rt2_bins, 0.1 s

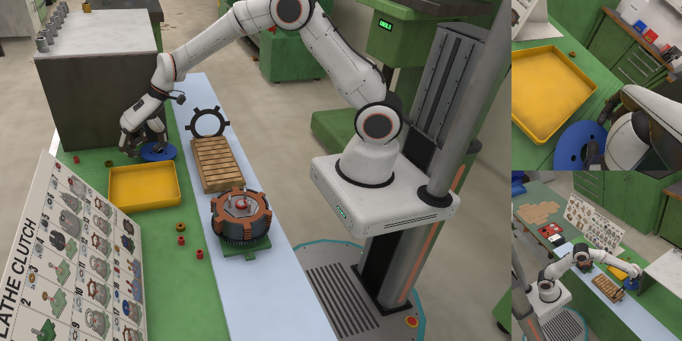R 667 -317 849, -7 0 -100, 98 18 -6, 20, tips 24 37 156, 24 93 155, 9 64 89, -14 61 80, -31 59 72. Base. Camera 642 705 1498, -26 -77 -59, -95 30 4

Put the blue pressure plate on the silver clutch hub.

0 126 132 136 129 131 133 245 128 128 128 128 128 128 128 128 128 128 128 128 128 128 128 128 128 128
